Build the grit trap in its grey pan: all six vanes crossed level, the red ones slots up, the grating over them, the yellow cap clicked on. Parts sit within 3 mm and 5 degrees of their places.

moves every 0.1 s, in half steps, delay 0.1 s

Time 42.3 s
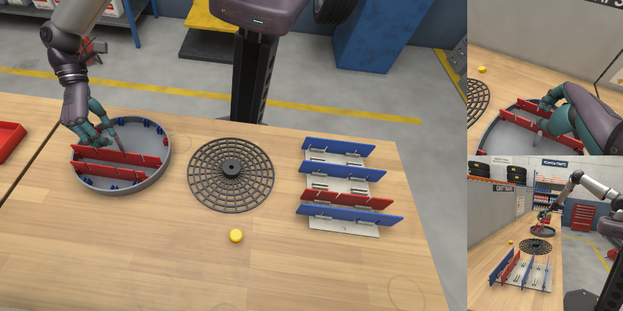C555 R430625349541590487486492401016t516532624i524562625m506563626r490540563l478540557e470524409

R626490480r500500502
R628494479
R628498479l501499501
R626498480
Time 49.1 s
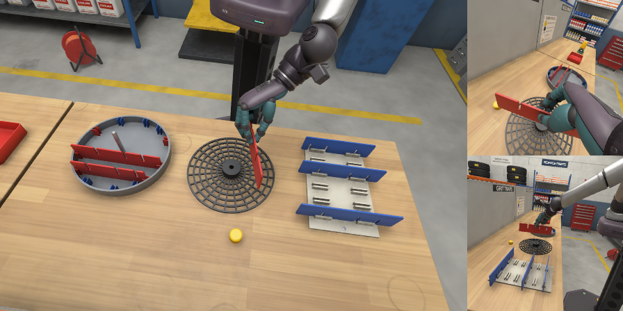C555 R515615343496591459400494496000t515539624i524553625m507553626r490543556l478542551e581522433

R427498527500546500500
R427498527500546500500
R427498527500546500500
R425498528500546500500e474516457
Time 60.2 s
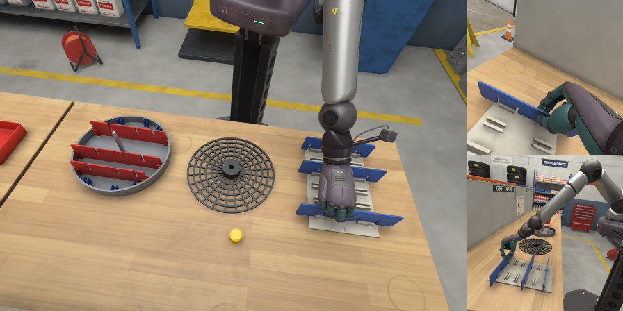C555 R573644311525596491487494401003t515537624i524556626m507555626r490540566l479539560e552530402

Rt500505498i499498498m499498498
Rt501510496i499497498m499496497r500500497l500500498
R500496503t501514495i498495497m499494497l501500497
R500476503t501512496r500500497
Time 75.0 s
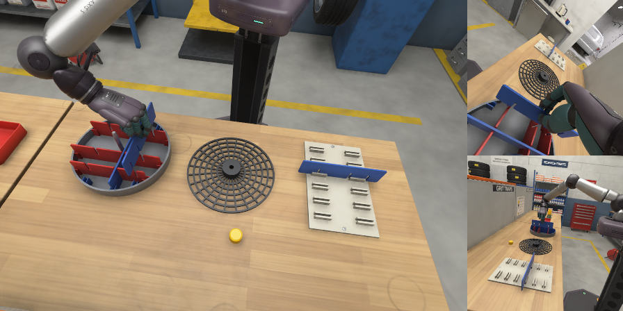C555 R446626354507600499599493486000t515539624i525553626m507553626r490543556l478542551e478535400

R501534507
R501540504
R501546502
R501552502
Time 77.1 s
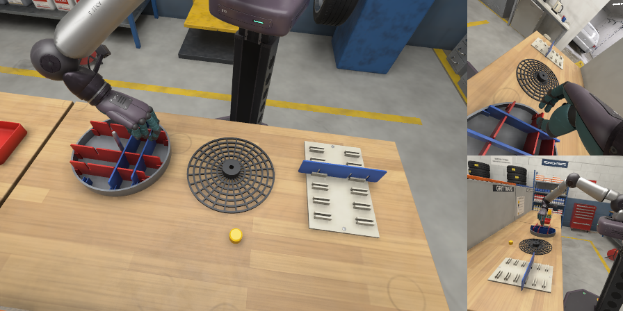C555 R449628354507600498598493481017t515531624i524563626m506563626r490541562l478539556e480533399

R624476490512540496500m500499500r500500502
R627490490512540496500r500500502
R628496491511540494500r500500502l501500501
R626498493509542495500l501500501
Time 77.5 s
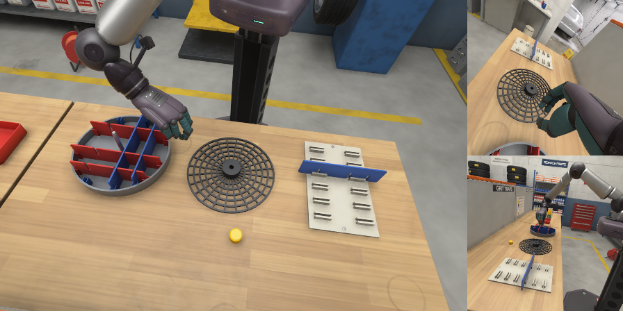C555 R471622352509600503591493459016t515531624i524563626m506562626r490541564l478539558e496520400

R626498493508542494500
R626498493509542493500
R626498493509540493500
R625498491508540491500
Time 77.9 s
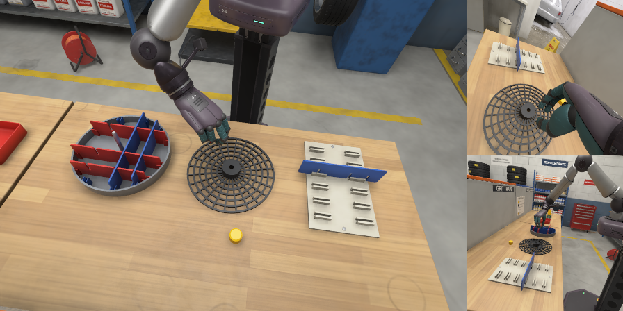C555 R494622350514599506577493436016t515531624i524563626m506562626r490541566l479539559e510511403

R625498491507540492500
R625498494505540491500
R625498494505542491500
R625498494505542491500
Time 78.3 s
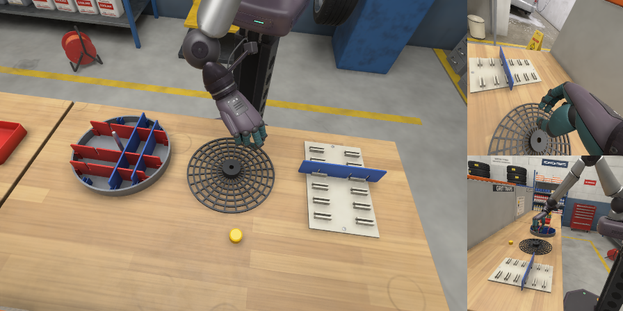C555 R520622348522597506555493417016t515531624i524563626m506562626r490541566l479539559e522505407

R626498493505542491500
R626498493504540489500i500499500
R625500494504540489500
R625500494503540488500
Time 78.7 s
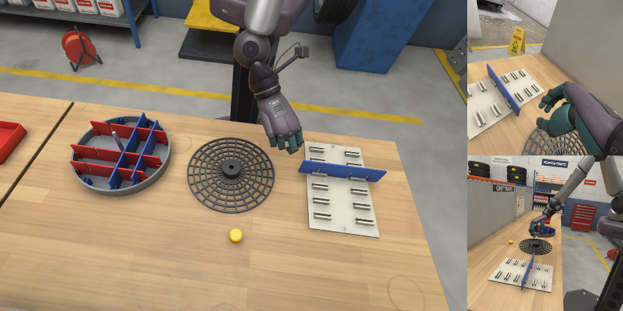C555 R543622346529596503532493405016t515531624i524562626m506562626r490541566l479539559e532501413

R626504495501540489500e581506528
R626508495501540489500e599518532
R623516495501540489500e615532537
R616530496500540490500e624548538
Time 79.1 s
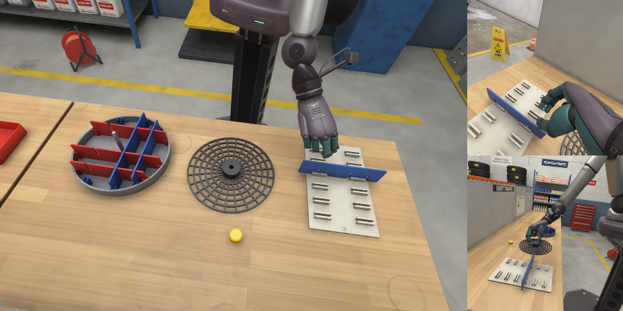C555 R566623344536593497507494400016t515531624i524562626m506562626r490541566l479539559e545502418

R604542497498536491500e621562535
R574550498498526494500e601566525
R543548500499514496500e571560513
R516532500e542542505
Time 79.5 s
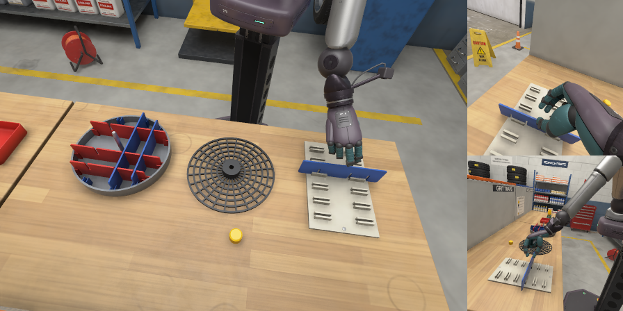C555 R582630343539592490488494401016t515531624i524562626m506562626r490541566l479539559e566511424

R503514500499502498500e518520501
Re506506501
hold
hold
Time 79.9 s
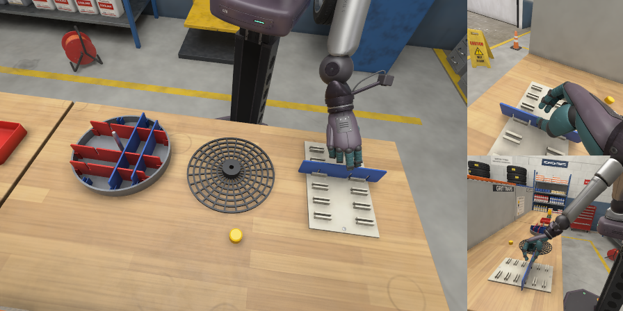C555 R585634343539591488485494401016t515531624i524562626m506562626r490541566l479539559e571516424

R498520501
R500542500t500504500i500495500m500495500
R500554500
R500548500t500504501i500494500m500494500
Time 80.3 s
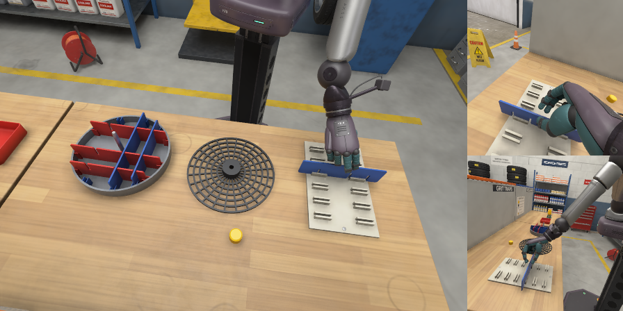C555 R585639343539591489485494401011t515533624i524559626m506559626r490541566l479539559e572519423

R498530501t500504501i500494500m500494500
Rt500505500i500494500m500494500
Rt500507499
Rt500505499i499497499m500498499
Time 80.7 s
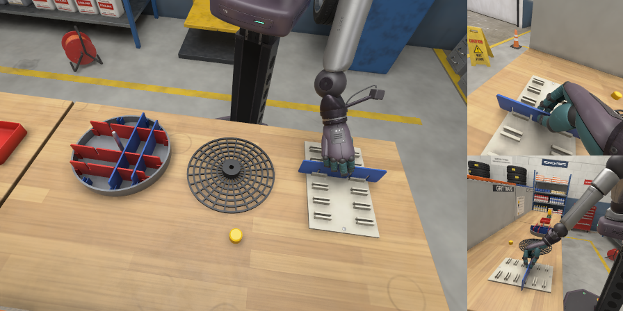C555 R585644342540591488485494401001t515537625i524553626m506553626r490541566l479539559e574525421

R500500503t500510497i499496498m500496497r500500499l500500499
R500496503t501514495i498494497m499494496r500500497l500500497
R500476503t501515494i498493497
R500450503t501513495r500500497l501501497
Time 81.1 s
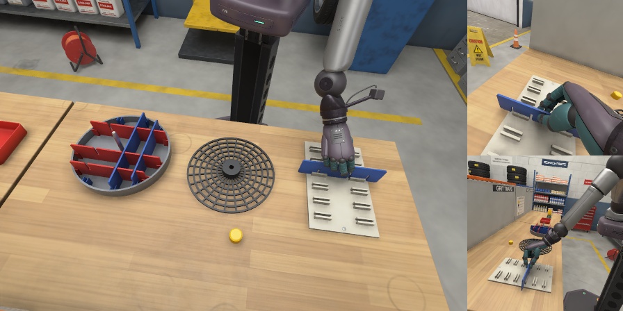C555 R585644343539591488485494401000t515539625i524553626m506553625r490541564l479539557e574525421

R500416503r500500497
R492394503500502500500l501501498
R469388506500508500500m500494497r500500497l500500498e457410539
R439398510500516500500e458420540
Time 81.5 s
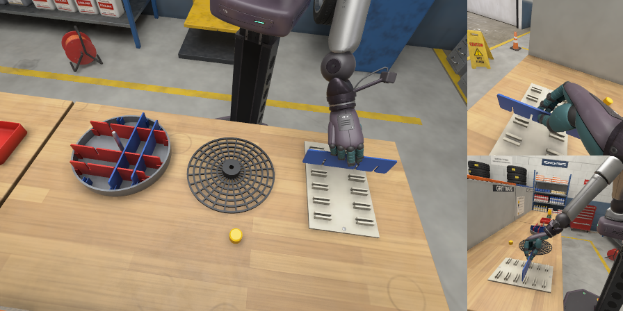C555 R584629343539591488484494401000t515538624i524553626m506553625r490541560l479540555e569514424

R409424513500524500500r500501497l500500498
R387450515500530500500
R374472515500534500500
R370482515500534500500r499501498l500501499
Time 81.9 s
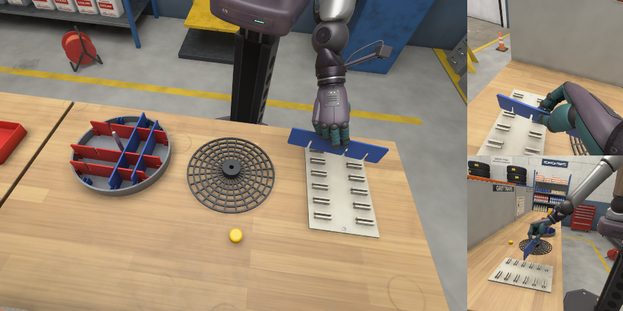C555 R571617344538591483472494404000t515538624i524553626m506553625r490541558l479540552e562501431

R370490515500534500500
R368494517500534500500e488496494
R367496515500536500500
R370498515500536500500
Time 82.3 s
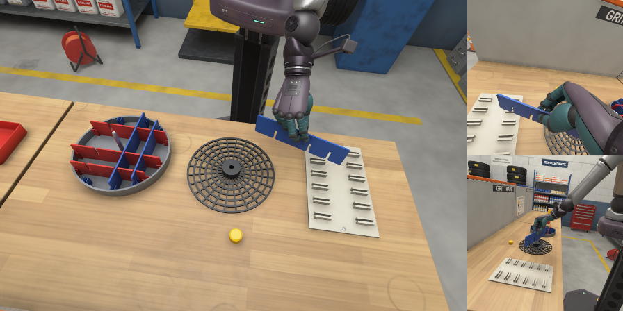C555 R544615346533591475450494414000t515538624i524553626m506553625r490542556l478541551e558499431

R370498515500536500500
R370498515500536500500
R368498517500536500500
R370498515500534500500
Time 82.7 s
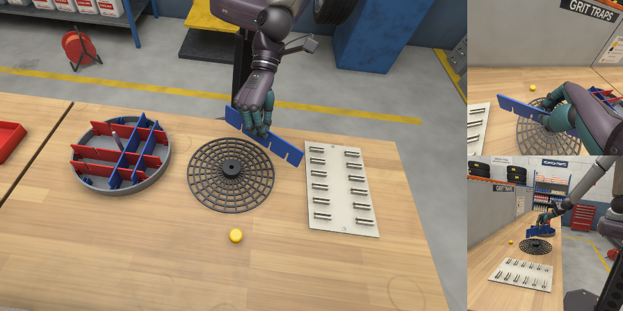C555 R520615348527591468432494427000t515538624i524553626m506553625r490542556l478541551e554498428

R370498515500534500500e471510469
R368498517501536502500e470512468
R370500515501536502500e466512466
R370498515500536500500e457510465
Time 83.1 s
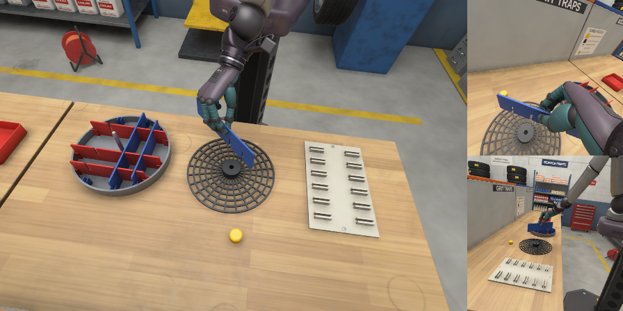C555 R500615350520591464420494441000t515538624i524553626m506553625r490542556l478541551e548499422

R370498515500536500500e454512465
R370498515500534500500
R370498515500534500500
R370498515498536501500
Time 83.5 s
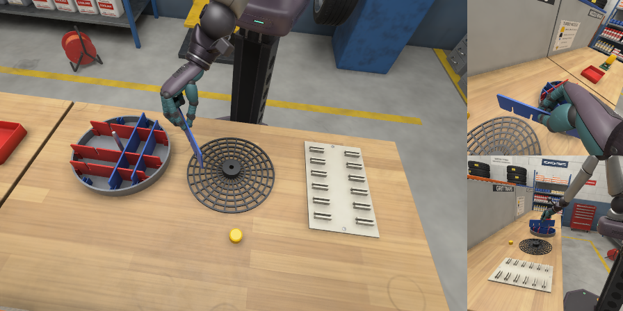C555 R473615353511591460407495462000t515538624i524553626m506553625r490542556l478541551e539501416

R370498515498536501500
R370498515501536502500
R371498514500534500500
R370498515500536500500
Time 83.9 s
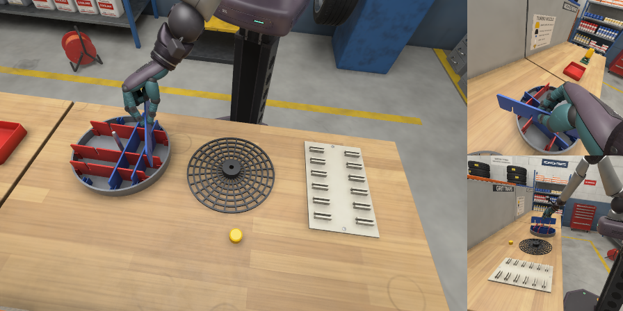C555 R449615355502591459401495484000t515538624i524553626m506553625r490542556l478541551e528504410

R370498515500536500500
R371500514500534500500
R381516514500532500500
R396536513500528500500
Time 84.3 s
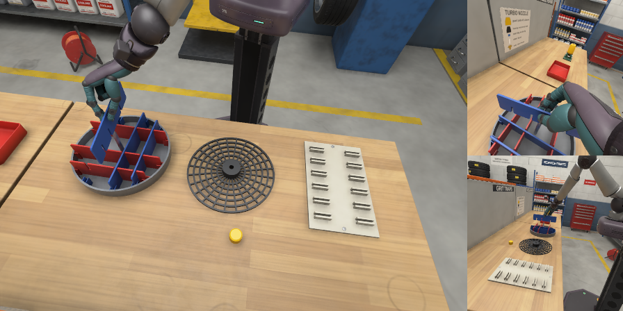C555 R426615357493591460400495505000t515538624i524553626m506553625r490542556l478541551e516508405

R431550509498520501500
R462550504
R488534504500504503500
hold
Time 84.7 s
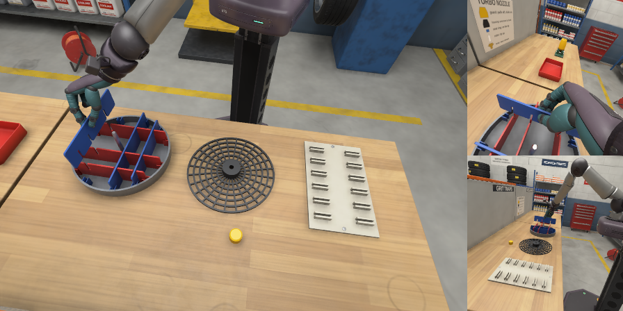C555 R414623358489591460401495516000t515538624i524553626m506553625r490542556l478541551e508518399

R500502503
hold
hold
R498512501
R497524500500500497500
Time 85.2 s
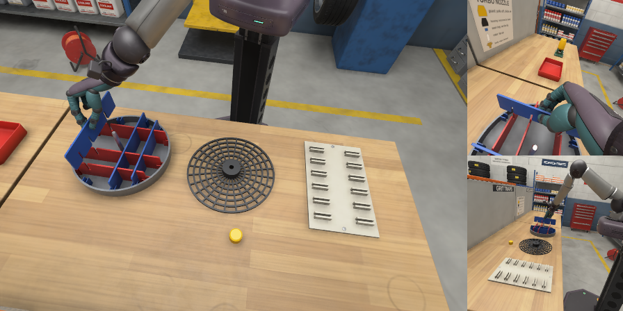C555 R413625358488591461402494517000t515538624i524553626m506553625r490542556l478541551e509521397

R498534501
R497534502
R500540503500500500500
R500546503
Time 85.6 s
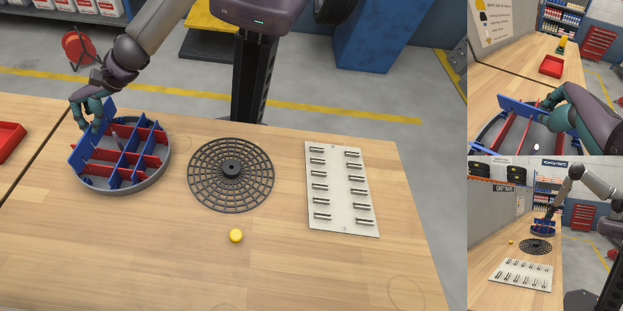C555 R413630358489591461402495517000t515538624i524553626m506553625r490542556l478541551e507524396

R501554502
R501554502
R500546503
R501536504
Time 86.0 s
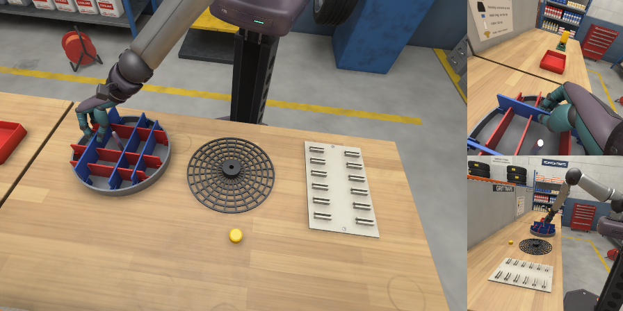C555 R413639357489591461402495517000t515538624i524553626m506553625r490542556l478541551e507532392

R500522503
hold
hold
hold
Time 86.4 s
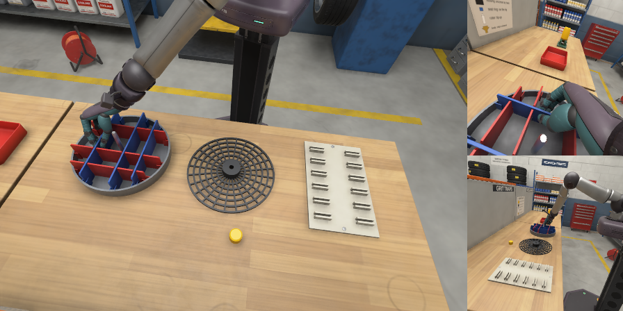C555 R413644358489591461402495517000t515538624i524553626m506553625r490542556l478541551e506537391

R500498503t501507498i499496499m500497499
Rt499500500i500499500m500499500
R500496503t500498500i500502500m500502500
R500492503t500496500i500504500m500504500
R500474503t500493499i501510499m500509499r500499502l500499502
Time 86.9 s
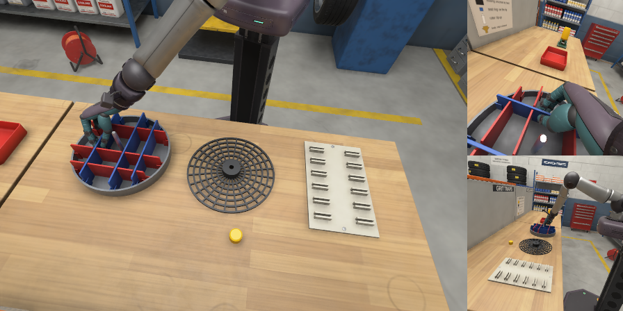C555 R413644358489591461402495517002t515537625i524554626m506554626r490542556l478541551e506536391

R501450502i500508500r501497503l500499504
R508418501498498501500t500497500m500505500r500499506l500499503
R521400501496496501500r500500504l501499505
R554408501490488500500t500501500r500500503
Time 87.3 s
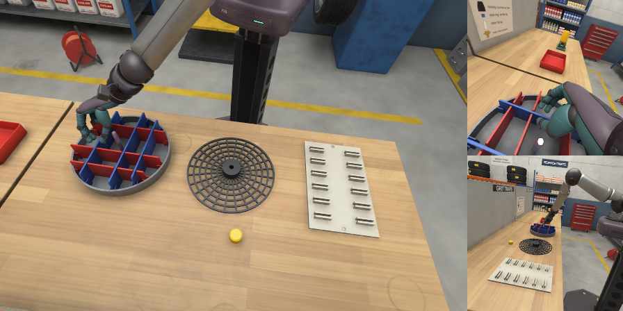C555 R414637358489591461402495517017t515530624i524562626m506562625r490540560l478540555e507530393

R587432501486482498500r500500502l501499503e551426536
R614460497482476499500r500500502l500500502e566448529
R626480495480474498500t500494500i500506500m500506500r500500502
R629492496479474499500t500482500i500518500m500518500r500500502
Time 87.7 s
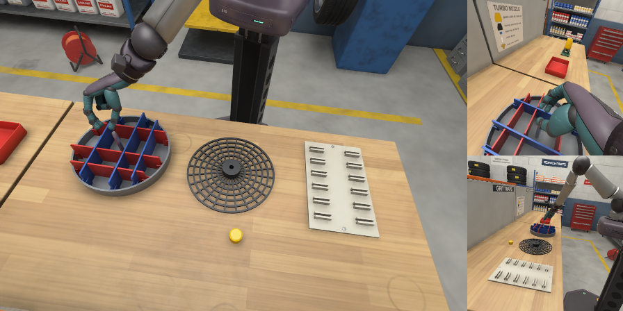C555 R424624357492589454401496509017t515531624i524563626m506563625r490540563l479539558e516516400

R627498497480472498500t500477500i500522500m500522500r500500502
R628500499479472496500t500483500
R627502497478472494500e550492515
R627502497479472493500e550498512
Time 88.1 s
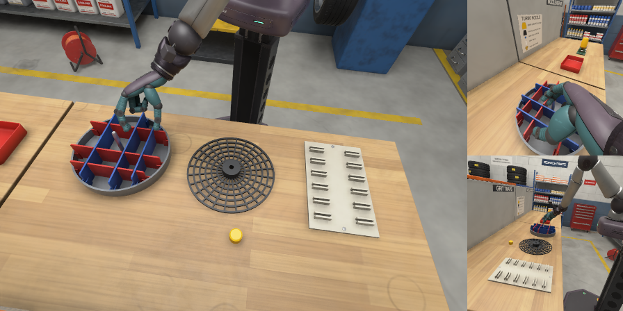C555 R451622355503581442400497491059t515510624i524584626m506584625r490540566l478539559e527512403

R627504497479472493500
R627508497481472492500
R624518497480474490500e543520500
R620532495480474490500e544540488
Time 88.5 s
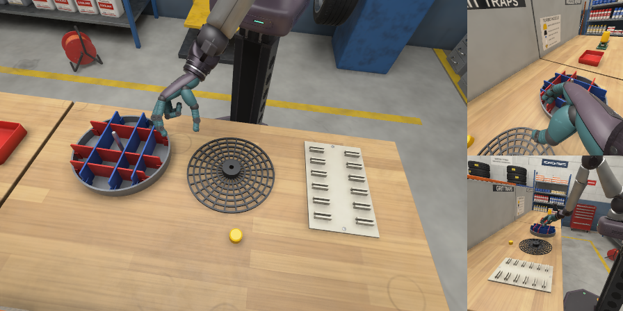C555 R475622354516573434403498474064t515507624i524586626m506586625r490540566l478539559e536512405

R615550494483476491500e544560478
R597572498485478491500e537582466
R576586499489484493500e529598462
R547586501492490496500e520596464
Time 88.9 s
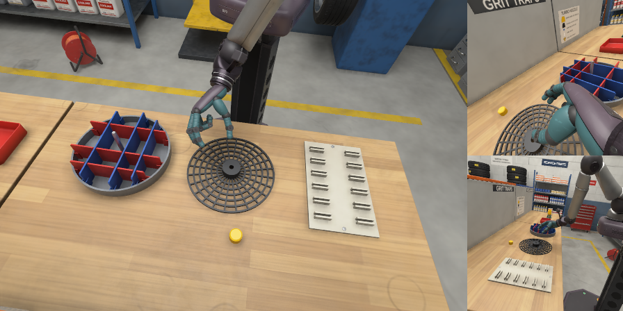C555 R496630352530565430408500460064t515507624i524586626m506586625r490540566l478539559e544521402

R524572502496494498500e509578473
R508544504e503550485
R500520503
R500504503
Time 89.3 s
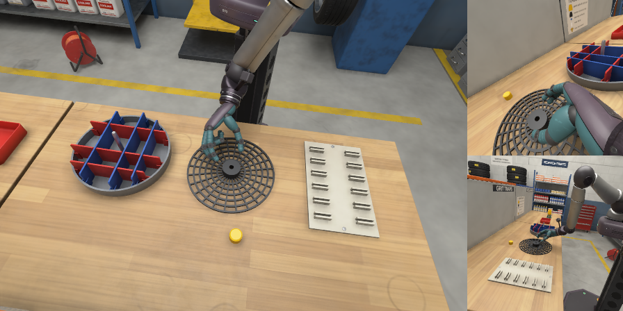C555 R503644352535562429410500456064t515507624i524586626m506586625r490540566l478539559e547536397

hold
hold
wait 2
Rt500498500i499503500m500495499
Rt500492501i496510501m499479490
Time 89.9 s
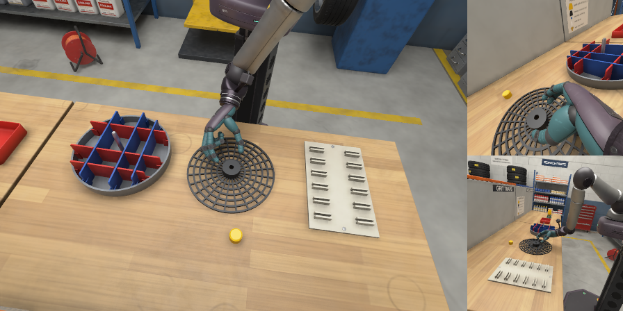C555 R503644352535562430410500456064t515507624i524586626m506586625r490540566l478539559e547537397

Rt500486500i494516499m499465472
Rt500485498i493514497m500466461
Rt500489498i495509498m503481463
hold
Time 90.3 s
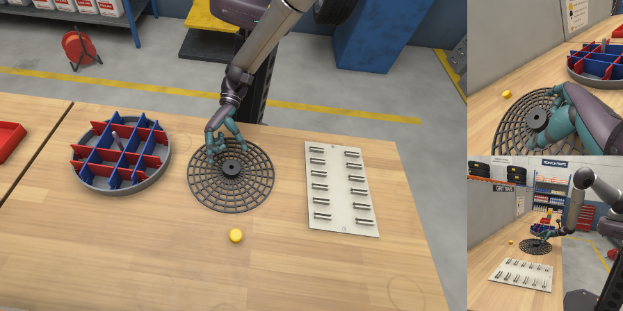C555 R503644352535562430410500456068t515492624i517603624m506546590r490540566l478539559e547537397

hold
Rm500500497
R498500501t501510501i500495501
R502508493t501517501i500488501
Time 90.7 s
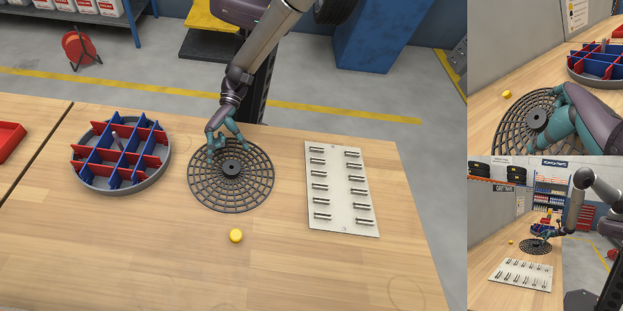C555 R503644352535562430410500456071t515488623i515605624m506543575r490540566l478539559e547537397

R508518484t500515501i500488501
R511528479t500506500i500491499
R511534479t500507500i500498499
R509532483t500506500i500496500
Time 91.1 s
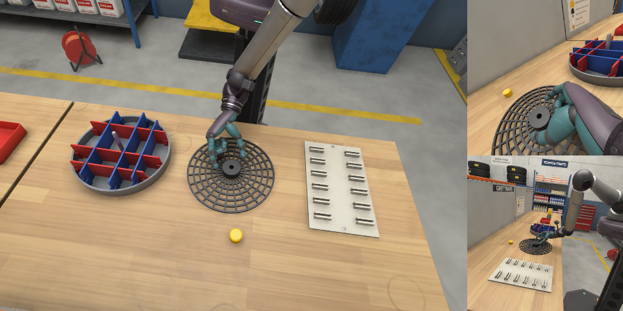C555 R504648349535562430410500456047t515504624i515589625m506543574r490540566l478539559e547539396

R507524487t500506500i500494500
R504514492t500505500
Rt500504500i500495500
Rt500503500i500495500
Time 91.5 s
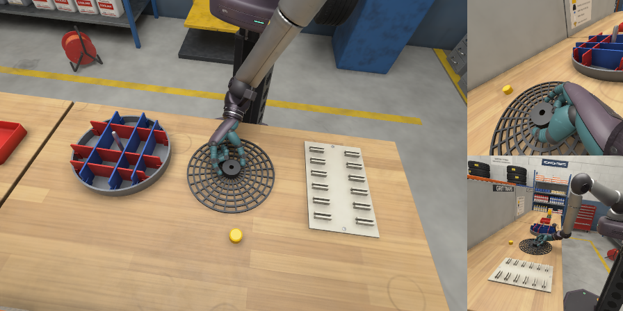C555 R505652346535562429410500456038t515511624i515584625m506543574r490540566l478539559e547543395

Rt500503500i500495500
Rt500503500i500495500
Rt500503500i500495500
Rt500499500i500499500
Rt501516498i502484498m500500498r500500499l501500499
R500500503t503533492i504468491m500500497r500500497l501500497
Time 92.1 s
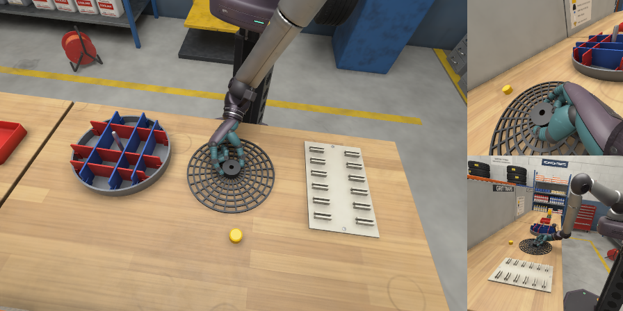C555 R505652346535562430410500456032t515514624i515578625m506543574r490540566l478539559e547543395

Rt504544484i505458483m500500497
Rm500500497r500500497l501500497
Rt504545483i504457482m500500497r500500497
Ri504456482m500500497r500500497l500500498
Rt504543484m500500497r500500497l500500498
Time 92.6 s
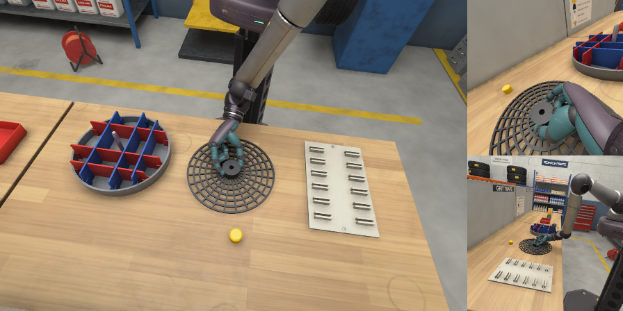C555 R505653346535562430410500456027t516518624i517576625m507544570r490540562l479539556e547543395

hold
Rm500500497r500501497l500501498
hold
Rm500500497l500501498
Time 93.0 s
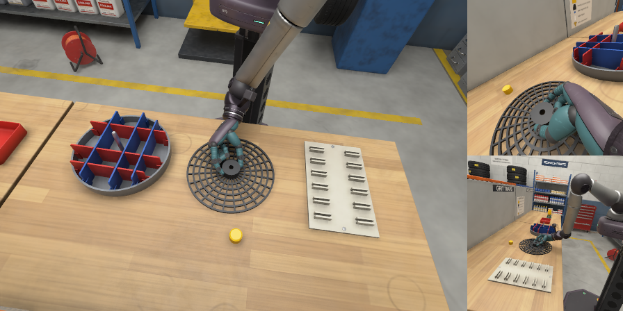C555 R505652346535562429410500456027t515518624i515577625m507544566r490540558l479540553e547543395

hold
R500496503m500501498r499501499l500501499
R500476503e506480508
R498448504e507454515
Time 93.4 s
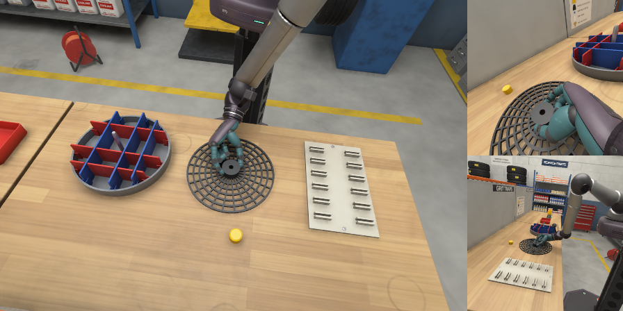C555 R505652346535562430410500456028t515518624i515577625m507544563r490541557l478541551e547543395

R492410503m500501500r500502499e500418526
R485384504e490392536
R474374505e478380543
R456378509e463386544
